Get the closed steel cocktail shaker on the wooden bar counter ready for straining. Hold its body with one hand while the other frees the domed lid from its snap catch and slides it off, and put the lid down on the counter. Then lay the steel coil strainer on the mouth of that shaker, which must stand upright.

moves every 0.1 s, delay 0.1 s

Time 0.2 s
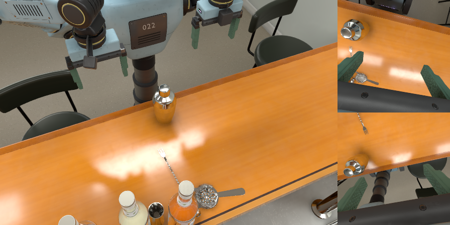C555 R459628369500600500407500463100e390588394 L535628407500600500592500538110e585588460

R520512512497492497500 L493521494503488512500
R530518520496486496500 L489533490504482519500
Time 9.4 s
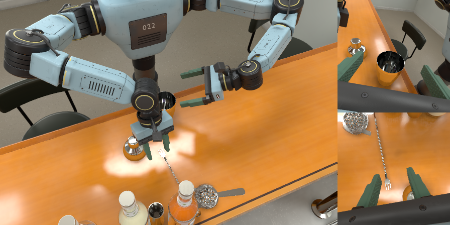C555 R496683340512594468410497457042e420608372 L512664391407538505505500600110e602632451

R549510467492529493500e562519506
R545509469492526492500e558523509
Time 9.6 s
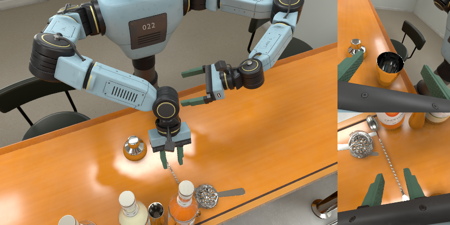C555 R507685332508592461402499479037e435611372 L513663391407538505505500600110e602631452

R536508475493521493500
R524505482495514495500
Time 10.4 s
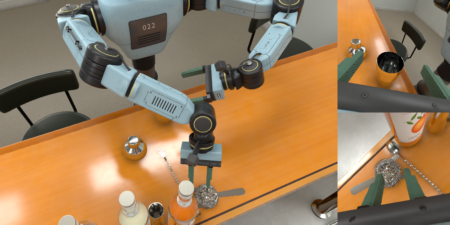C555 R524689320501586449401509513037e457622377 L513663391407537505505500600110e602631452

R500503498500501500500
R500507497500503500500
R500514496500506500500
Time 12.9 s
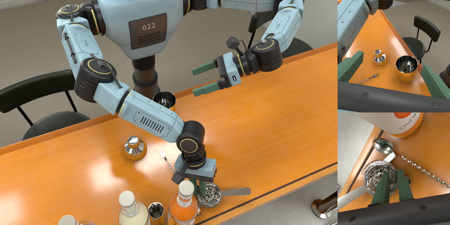C555 R525700317516590461409529529015e452631372 L520647384410543492506530595110e603625455

R506490505503499495500 L540470466474501490460
R506481508502498498500 L540475466476502490464
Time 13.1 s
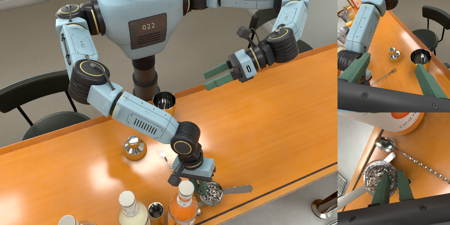C555 R526698318525590465412537531015e448631371 L530637376414547482511553584079e602622456

R503470511503496499500 L537479469478502491500e493492491
R497459514506492499500 L528485476483501493500e495495494
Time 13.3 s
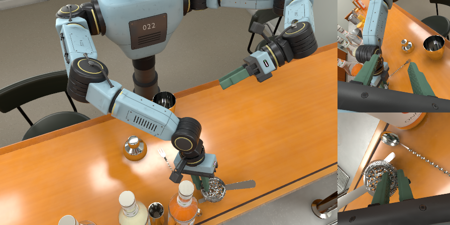C555 R527695320527590467412537530015e448629371 L537633370416549476515564576057e601621454

R492451517508489499500 L518490485489500495500
R487448521510486499500 L508495492495500497500
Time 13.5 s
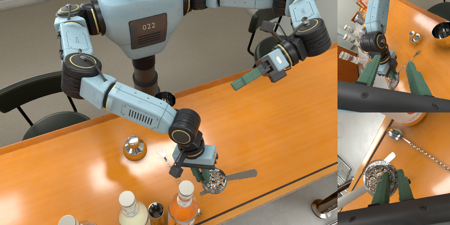C555 R526683324530592474410537525015e445625371 L545629363419549469520574565050e599620452

R482449525511483498500 L502498497
R476452530512483497500
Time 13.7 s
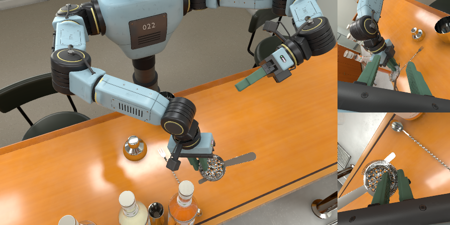C555 R524672329534593484408536518015e440621370 L546628362419550468522575563050e599619451

R473456533512483496500e467486499
R474460532511484496500
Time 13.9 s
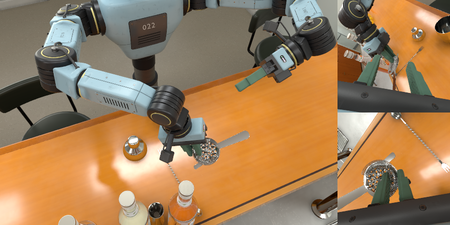C555 R518662336538593497408538509015e433617370 L546628362419550468522575563050e599619451

R476464529510486496500
R482474521507490497500
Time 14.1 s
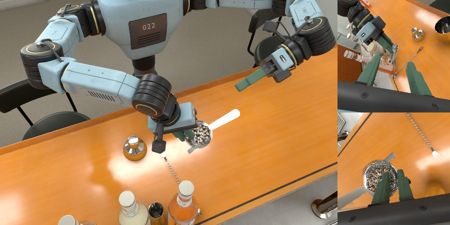C555 R514655341540592506408540503015e426615370 L546628362419550468522575563050e599619451

R488484513504493498500
R495493507
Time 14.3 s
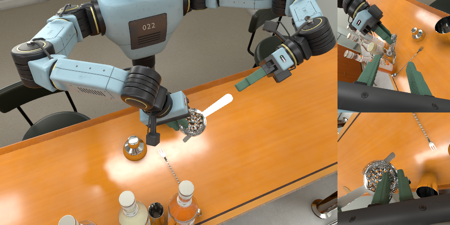C555 R509648347542590515410543497015e421614370 L546628362419550468522575563050e599619451

R499498502501499500500
hold
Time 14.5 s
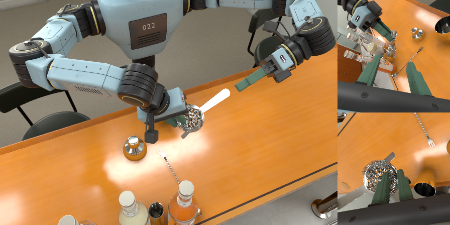C555 R509647348542589516410543496015e420614370 L546628362419550468522575563050e599619451

hold
L495503499499500500500
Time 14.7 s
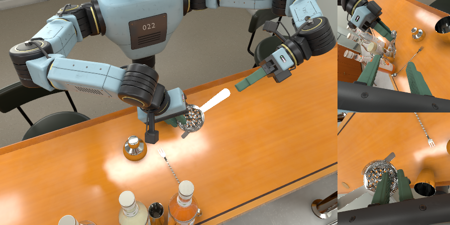C555 R509647348542589517410543496015e420614370 L546628362419550468522575563050e599619451

L489506497499499500500
L482511494499499499500
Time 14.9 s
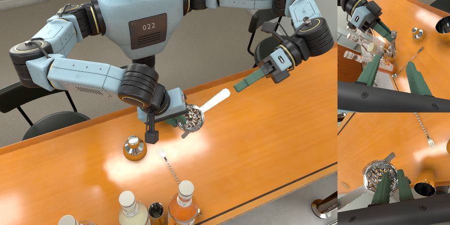C555 R509647348542589517410543496015e420614370 L544629362420550468521575562050e599620451

L475515491499499499500
L473516490
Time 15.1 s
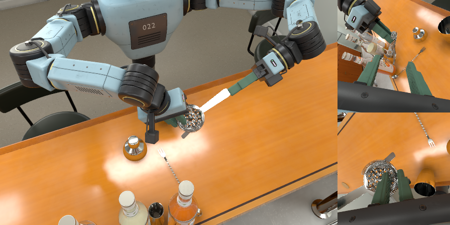C555 R509647348542589517410543496015e420614370 L540631360420550466522576562050e598620450

L476515490499500500460
L483511492499500500460e495500492
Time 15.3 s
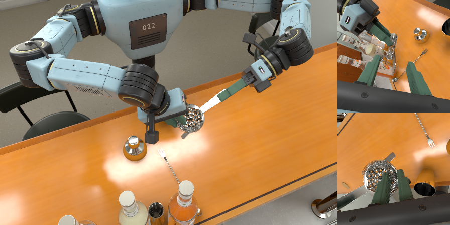C555 R509647348542589517410543496015e420614370 L535634358420550466521576562050e597621448

L489507495500500500460
L495502498500500500470
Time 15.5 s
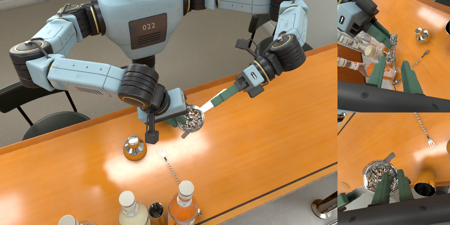C555 R509647348542589517410543496015e420614370 L530637356420550466521576561023e596621446

L499501500
hold
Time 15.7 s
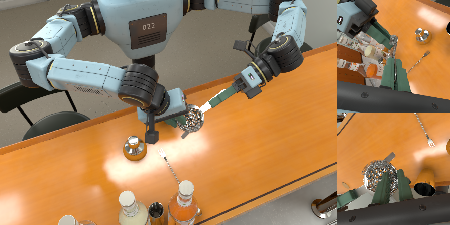C555 R508647348542589516410543496015e420613370 L530638356420550466522576562001e595621445

hold
hold
R500501501501500500523
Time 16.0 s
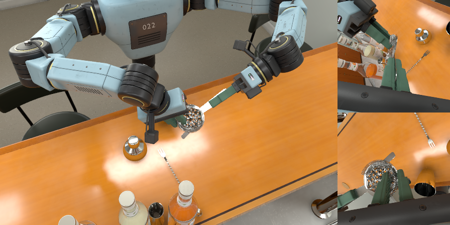C555 R509647348542589516410543496015e420613370 L530638356421550466522576562001e596621445

hold
hold
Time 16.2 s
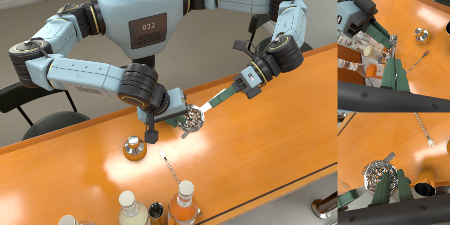C555 R509647348542589517410543496016e420613370 L530638356421550466522576562001e595621445

hold
R499499499
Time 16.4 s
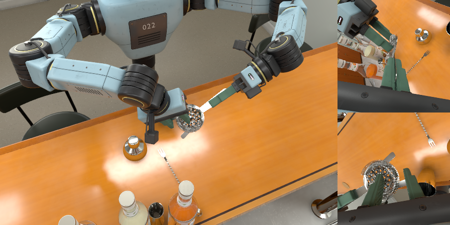C555 R509647348542589517410543496037e420614370 L530637356420550466522576561001e595621445

R498496498
R496491496
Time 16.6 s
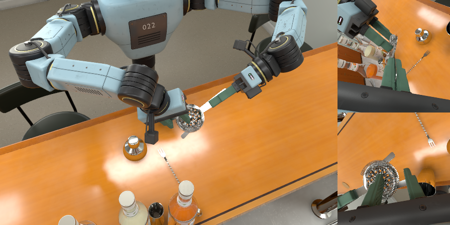C555 R508647348542589517410543496038e420614370 L530637356420550466522576561001e596621445

R490484492 L499501501501499501500
R483477487 L499501503503497502500
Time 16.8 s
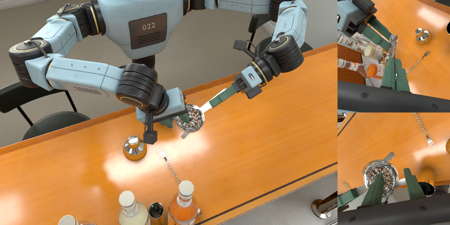C555 R508645347542589517410543496038e420613370 L530637356420550466522576561001e596621445

R473473483 L496502510509493507500
R465471482 L493504517517488513500
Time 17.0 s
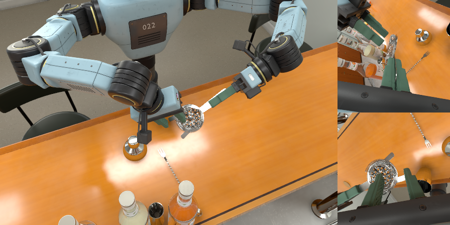C555 R504640344542589517410543496038e419612371 L529638357420550465519575563001e596621446

R463474483 L490506525525483520500
R466479485e488491505 L489508531531480525500e516500530
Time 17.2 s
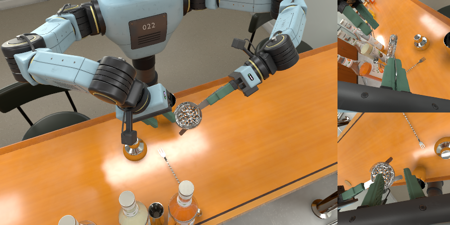C555 R498636341542589517410543496038e416610372 L528638359420548465511570570001e598622449

R477487490 L488509534535479528500
R487493495 L487509535537479529500
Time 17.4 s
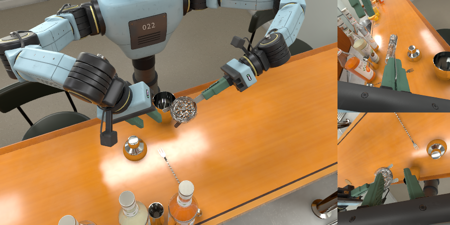C555 R488629337542589517410543496038e413608373 L525640367417540462483547586001e602622456

R495497498 L487510535538481530500
R499499499 L488510534538483531500
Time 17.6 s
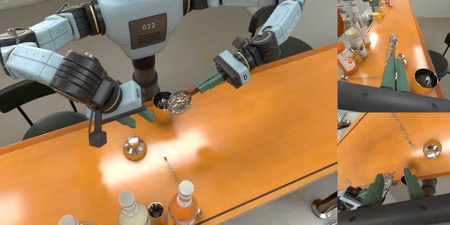C555 R485627336542589517410543496038e412607373 L523642375416533458461515591001e605622463

L489513532538486532500
L489518529538488533500e508519519
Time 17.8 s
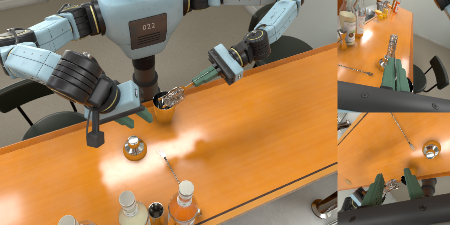C555 R485627336542589517410543496038e412607373 L520645383415526455449479584001e608624469

L490524525539489533500e508527517
L492527522538491533500e506537514
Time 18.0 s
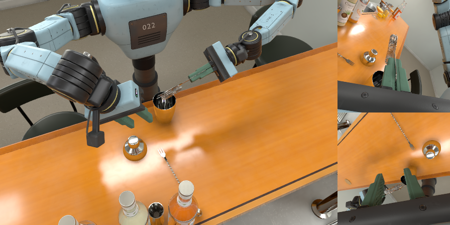C555 R485627336542589517410543496038e412607373 L518647388414520454450452572001e610628474

L494530519536493532500
R500500500 L495531517532495530500
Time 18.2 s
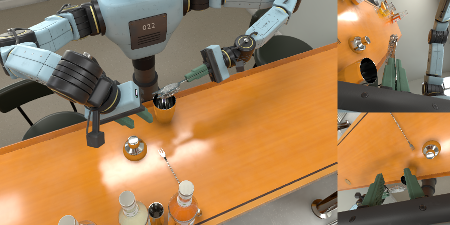C555 R485627336542589517410543496038e412607373 L516655394414511451466416542001e611636477

L496529513525496523500
L497526508517498516500
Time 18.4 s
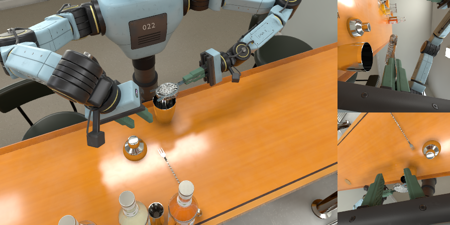C555 R485627336542589517410543496038e412607373 L515661398414504449485403517001e612646480

L498520504509499508500
L499513502503500503500
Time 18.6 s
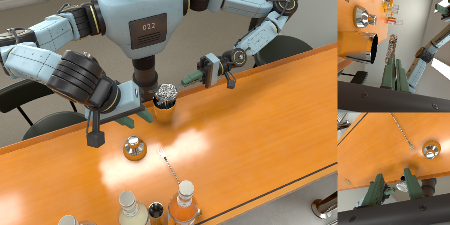C555 R485627336542589517410543496038e412607373 L514667400415501447498400503001e611652482

L500506500
hold
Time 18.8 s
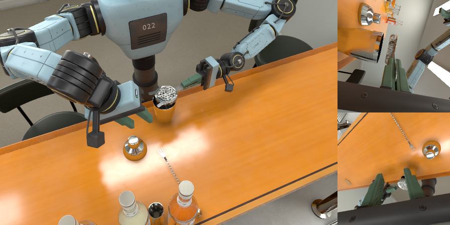C555 R485627336542589517410543496038e412607373 L514670401415500447500400500001e611655482

L499500500
hold
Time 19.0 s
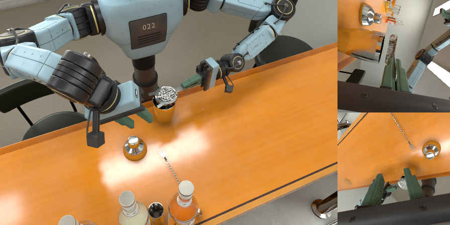C555 R485627336542589517410543496038e412607373 L514671400415500447500400500001e611655482

hold
L499501500
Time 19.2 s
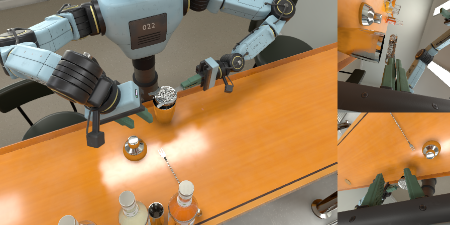C555 R485627336542589517410543496038e412607373 L514671400415500447500400500001e611655482

L498503500
L498505500
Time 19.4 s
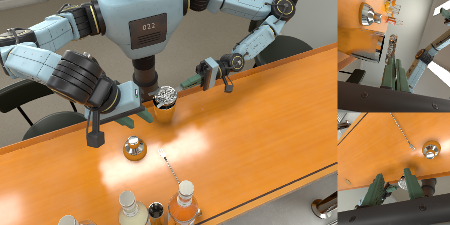C555 R485627336542589517410543496038e412607373 L513671401415500447500400500001e611655482

L498507501
L498507501
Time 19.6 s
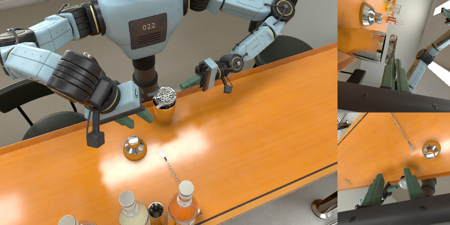C555 R485627336542589517410543496038e412607373 L513672400415500447500400500001e611656481

L499506500
L500505500
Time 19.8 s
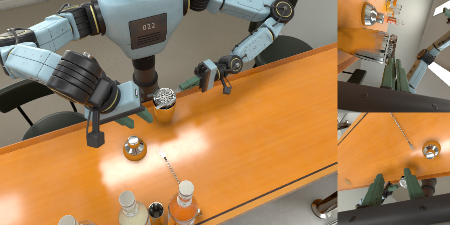C555 R485627336542589517410543496038e412607373 L512674401415500448500400500001e610658481

L500503500
hold
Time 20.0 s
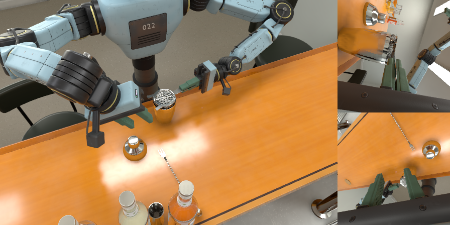C555 R485627336542589517410543496038e412607373 L512675401415500448500400500001e610658481

hold
L500500500500500500539
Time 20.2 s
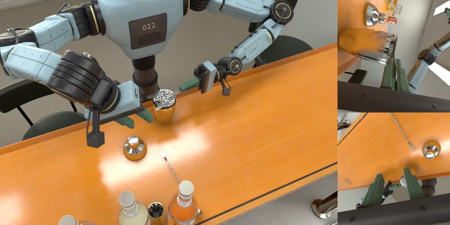C555 R485627336542589517410543496038e412607373 L512675401415500448500400500001e610659481

hold
hold
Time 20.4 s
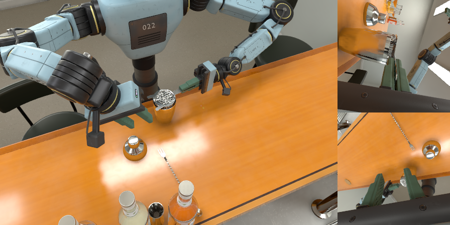C555 R485627336542589517410543496038e412607373 L512675401415500448500400500009e610659481

hold
hold
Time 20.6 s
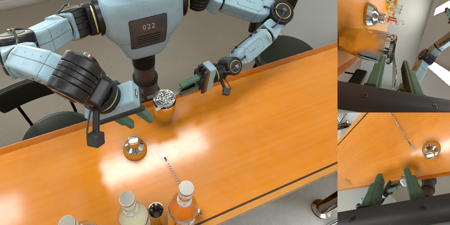C555 R485627336542589517410543496038e412607373 L512675401415500448500400500038e610659481

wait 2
L502500501
L504500503
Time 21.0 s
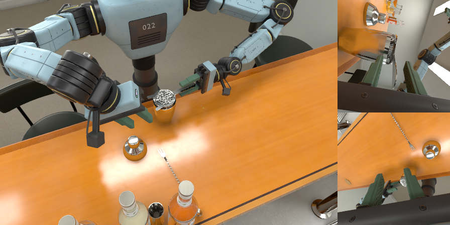C555 R485627336542589517410543496038e412607373 L512675401415500448500400500040e610659481

L511500507
L519499512
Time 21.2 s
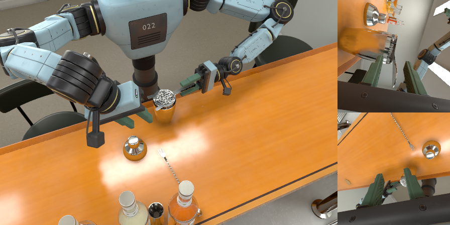C555 R485627336542589517410543496038e412607373 L513675401415500447500400500040e610658482

L526496517
L530491520
